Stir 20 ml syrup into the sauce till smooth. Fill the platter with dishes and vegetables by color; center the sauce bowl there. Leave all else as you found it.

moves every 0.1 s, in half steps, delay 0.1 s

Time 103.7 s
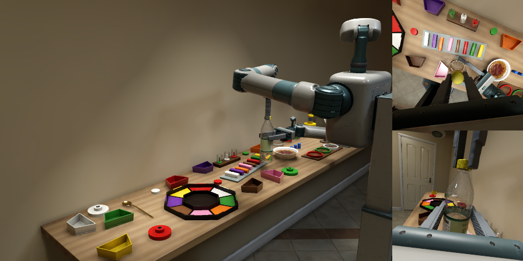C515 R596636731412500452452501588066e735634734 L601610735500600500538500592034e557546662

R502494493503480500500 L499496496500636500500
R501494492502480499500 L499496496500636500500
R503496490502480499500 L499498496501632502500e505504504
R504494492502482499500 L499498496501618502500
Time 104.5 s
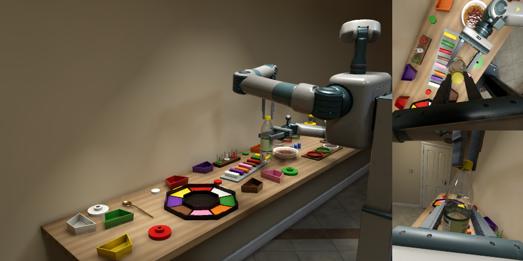C515 R597635731423501436436500577066e727633739 L601610735500600499598500482034e556549662

R502494493500492500500 L501498494500512500500
R501494494500490500500
L499498496
hold
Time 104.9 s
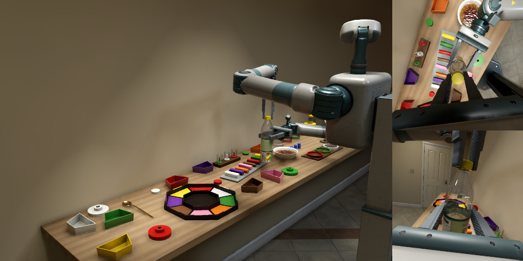C515 R597635730425501434434501575066e726633740 L601610735500600500597500476034e557549662

L502498496500508500500
R504494495500494500500
hold
hold
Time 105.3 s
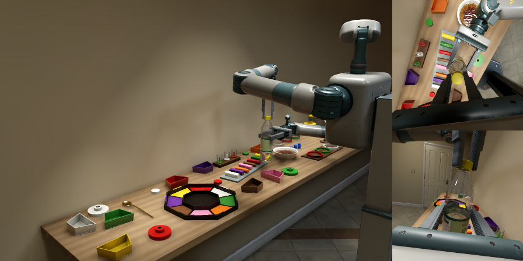C515 R597635731425501434434501575066e726633740 L601610735500600499597500475034e557549663

hold
hold
hold
L501498494
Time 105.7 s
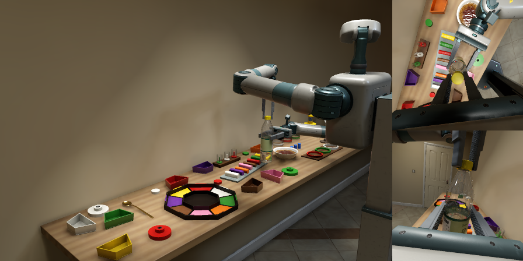C515 R597635731425501434434501575066e726633740 L601610735500600499597500475034e557549663

R501494492
hold
L501500494
L499500496
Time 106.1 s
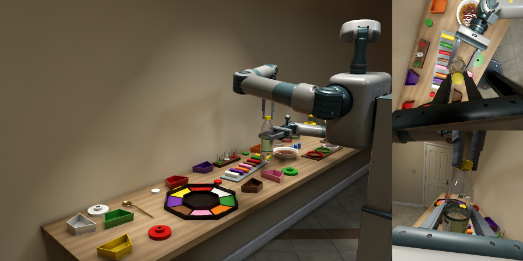C515 R597635730425501434434501575066e726633740 L601610735500600499597500475034e557549662

hold
hold
R501494494
hold
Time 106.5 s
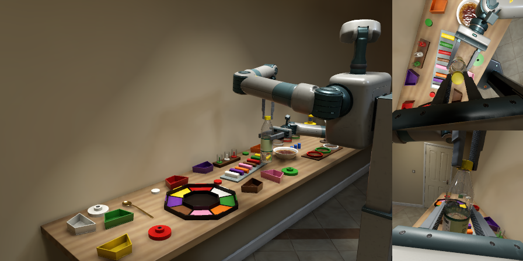C515 R597636730425501434434501575066e726633740 L601610735500600499597500475034e557549662

hold
hold
hold
hold
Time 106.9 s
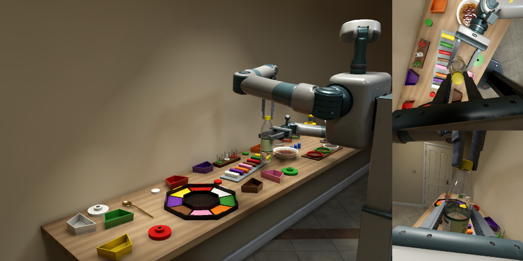C515 R597636730425501433433501575066e725633740 L601610735500600499597500475034e557549662

hold
hold
hold
hold
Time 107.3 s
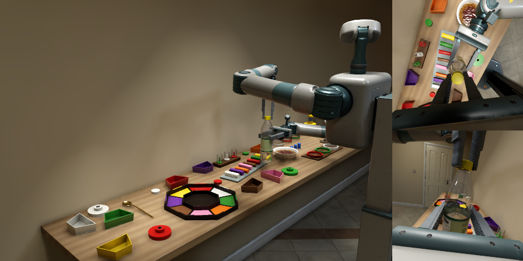C515 R597636730425501433433501575066e725633740 L601610735500600499597500475034e557549662

hold
hold
hold
hold
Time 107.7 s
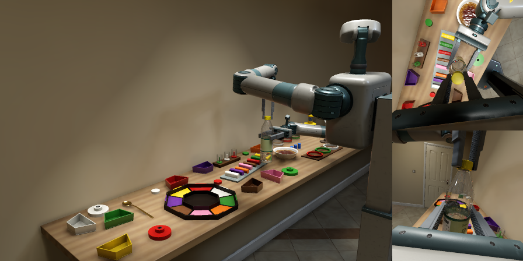C515 R597636730425501433433501575066e725633740 L601610735500600499597500475034e557549662

hold
hold
hold
hold
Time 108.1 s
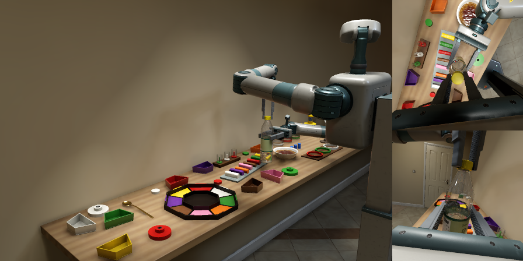C515 R597636730425501433433501575066e725633740 L601610735500600499597500475034e557549662

hold
hold
hold
hold
